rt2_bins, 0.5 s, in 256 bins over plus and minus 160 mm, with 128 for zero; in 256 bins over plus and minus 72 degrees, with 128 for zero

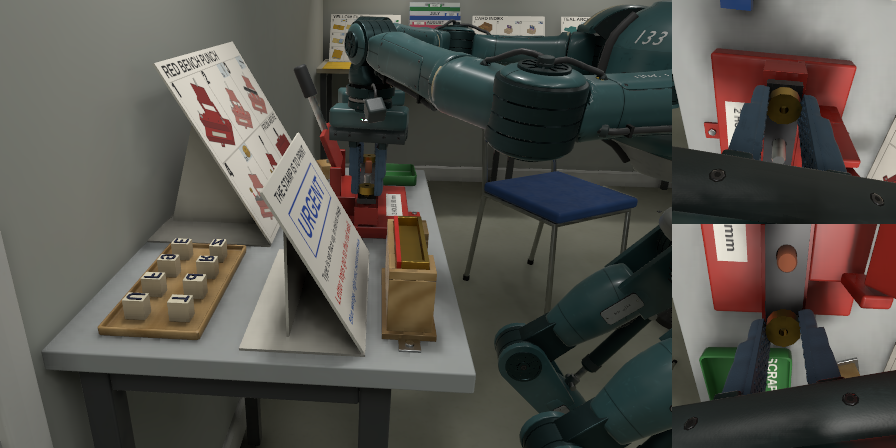R 510 -85 862, 0 -1 -100, 96 28 0, 25. L 508 92 862, 0 0 -100, 99 -13 1, 24. Base. Camera 489 893 1126, 8 -92 -38, -100 -9 1

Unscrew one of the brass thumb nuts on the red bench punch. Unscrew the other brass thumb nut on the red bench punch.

0 128 128 128 128 128 91 173 128 128 128 128 128 90 171 128 128 128
